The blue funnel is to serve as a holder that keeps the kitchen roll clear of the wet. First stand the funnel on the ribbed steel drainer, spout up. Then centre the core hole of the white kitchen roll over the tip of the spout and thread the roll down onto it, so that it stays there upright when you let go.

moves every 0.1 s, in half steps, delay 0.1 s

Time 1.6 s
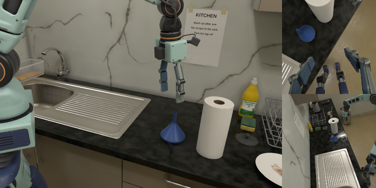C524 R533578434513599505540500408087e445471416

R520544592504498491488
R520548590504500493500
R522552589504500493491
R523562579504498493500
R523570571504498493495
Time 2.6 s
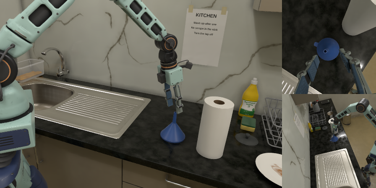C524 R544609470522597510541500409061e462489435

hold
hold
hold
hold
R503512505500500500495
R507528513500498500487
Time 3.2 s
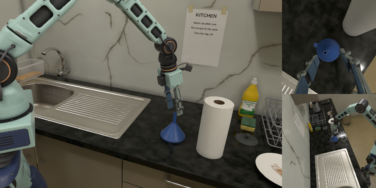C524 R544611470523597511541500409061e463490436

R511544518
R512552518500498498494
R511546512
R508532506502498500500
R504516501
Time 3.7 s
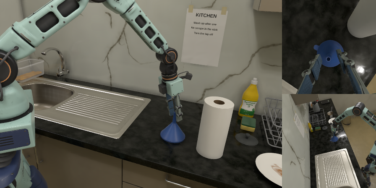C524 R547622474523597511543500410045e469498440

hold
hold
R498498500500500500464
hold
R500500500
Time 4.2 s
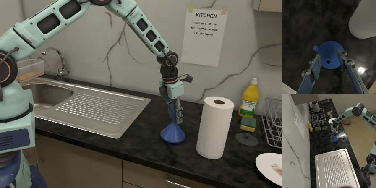C524 R547624474523597512543501410044e470500439

hold
hold
hold
hold
hold
R500486500
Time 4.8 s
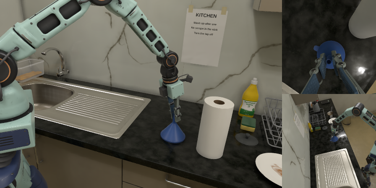C524 R547624474523597512543501410017e470500439

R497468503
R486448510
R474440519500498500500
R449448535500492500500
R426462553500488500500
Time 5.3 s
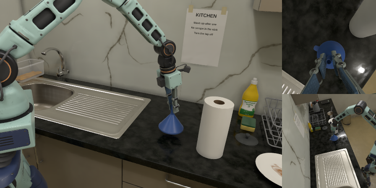C524 R543613477524596512545501410017e465493439

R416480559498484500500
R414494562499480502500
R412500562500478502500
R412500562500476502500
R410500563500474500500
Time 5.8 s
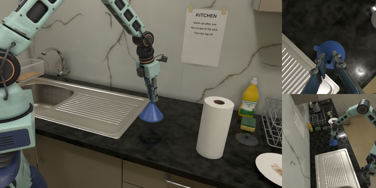C524 R519609494521596516560500420016e452485443

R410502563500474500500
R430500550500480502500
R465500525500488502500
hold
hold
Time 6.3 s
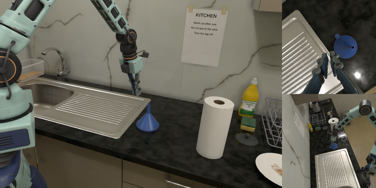C524 R502609506518596519573500432009e445482446

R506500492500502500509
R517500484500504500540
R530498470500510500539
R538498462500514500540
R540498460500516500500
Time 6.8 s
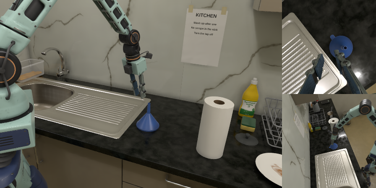C524 R507609501519596518569500428040e447482445

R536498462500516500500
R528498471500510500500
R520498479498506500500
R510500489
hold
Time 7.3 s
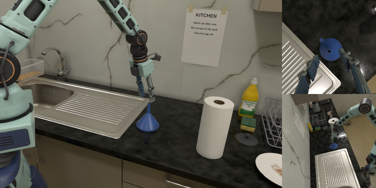C524 R514608493520597516562500421060e449482442

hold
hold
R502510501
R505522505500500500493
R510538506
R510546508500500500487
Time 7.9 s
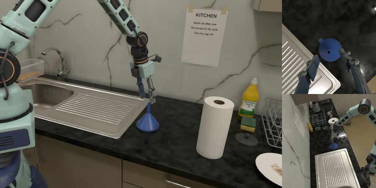C524 R515611493520597516562500421059e451484443

R510548508
R510546508
R508536506
R507524504
R502512501
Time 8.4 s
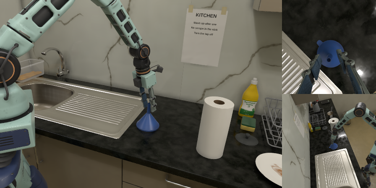C524 R518622495520597515562500421046e457491448

hold
hold
R500500500502500500463
R500500500
hold
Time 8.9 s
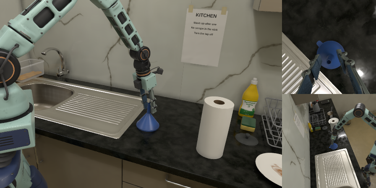C524 R518624496520597516562500421044e458492448

hold
hold
hold
hold
hold
R500486500
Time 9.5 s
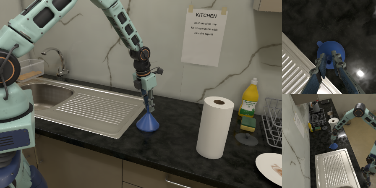C524 R518624496520597516561501421017e458492448

R497468503
R486448510500498500500
R472438519500496500500
R449448537500490500500
R426464551498484500500
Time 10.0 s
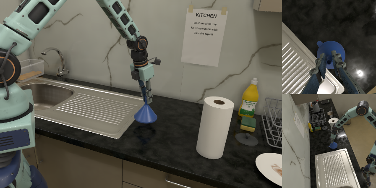C524 R514613499520596517564500423017e452486446

R416482559498480500500
R412494562500478500500
R410500561500476502500
R408500563500474502500
R408500563500472502500
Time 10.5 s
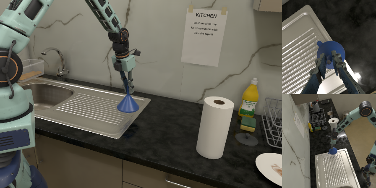C524 R490609515516597520578500437017e441482450

R410500563502472500500
R410500563502472500500
R410500561500474502500
R408502563500476502500
R410506561500478500500
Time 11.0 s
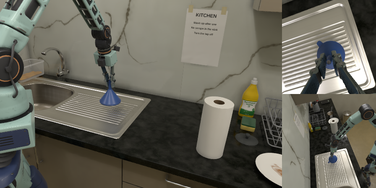C524 R465609532510597524591501459017e434482456

R417518557500482500500
R428534550500488500500
R451546535502494501500
R474550519
R491540506
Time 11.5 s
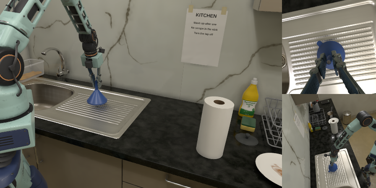C524 R446618545507597525596501471017e427488466

R498528500
R500516498
hold
hold
hold
R500502500500500498500
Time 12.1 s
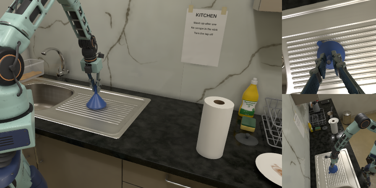C524 R446623545507596526596501471017e427491470

R500506500
R500510500
R500512500
R500512500
R500512500
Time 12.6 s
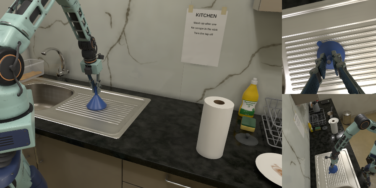C524 R446625546508596526596500471017e427492471

R500500500
hold
hold
hold
hold
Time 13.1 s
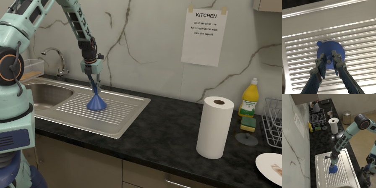C524 R446625546508596525596500471017e427493471

hold
R500500500500500500528
hold
hold
hold
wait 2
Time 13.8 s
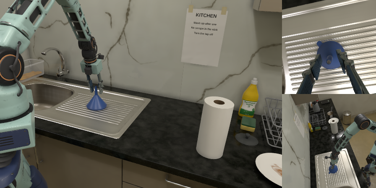C524 R446625546508596525596500471045e427493471

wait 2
R500486498
R499468496500500500508
R500448492
R505434488500500500519
R518422479500504500500
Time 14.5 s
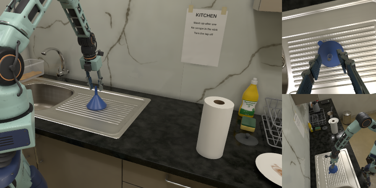C524 R446618545508596526596500471051e426488467

R531416468500506500516
R545424456498510500500
R560438449498514500522
R573456445500516500500
R581472441500516500522
